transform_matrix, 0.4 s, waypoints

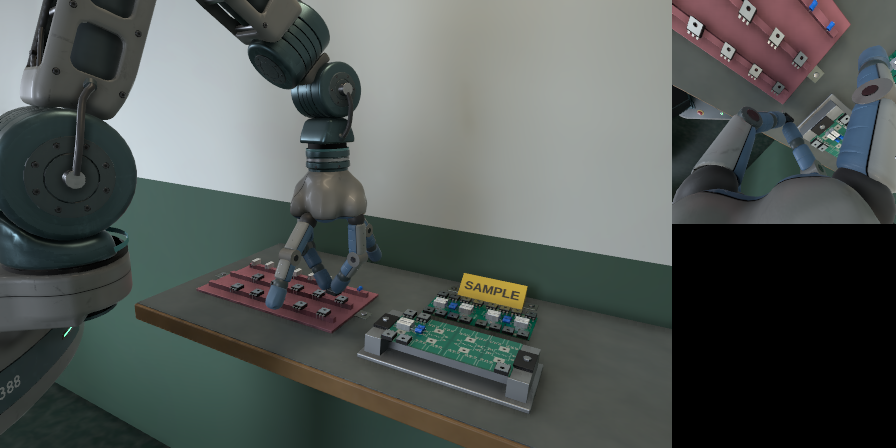R 492 205 84, 5 -4 -100, 75 -65 7, 2, tips 0 -10 158, 115 0 145, 0 10 158, -114 0 146. Base. Camera 455 -417 341, 6 96 -27, 100 -6 3
matrix: 0.655 0.754 0.050 0.492 0.756 -0.654 -0.044 0.205 -0.001 0.066 -0.998 0.084; gripper: 0.002; thumb: 0.000 -0.010 0.158; index: 0.115 0.000 0.145; middle: 0.000 0.010 0.158; ring: -0.114 0.000 0.146
base: 0.000 0.000 0.000

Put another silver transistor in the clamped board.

matrix: 0.994 0.108 0.012 0.568 0.109 -0.992 -0.068 0.145 0.004 0.069 -0.998 0.084; gripper: 0.000; thumb: 0.000 -0.008 0.156; index: 0.114 0.000 0.146; middle: 0.000 0.007 0.156
